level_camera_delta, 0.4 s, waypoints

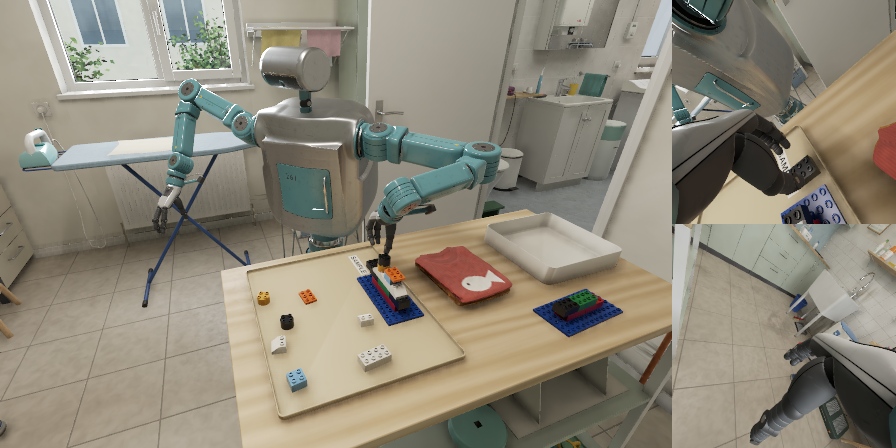R -607 609 1154, 0 100 0, -40 0 -92, 96, tips 15 -12 123, 21 106 124, 4 106 125. L 122 522 846, 0 100 0, 39 0 -92, 41, tips 15 -19 124, 21 -75 126, 4 -75 125. Base. Camera 604, -1 47 88, 100 1 0

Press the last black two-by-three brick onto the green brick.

R500500500500500500500 L493531504500500500501t500501501i500500500m500500500 B500500500
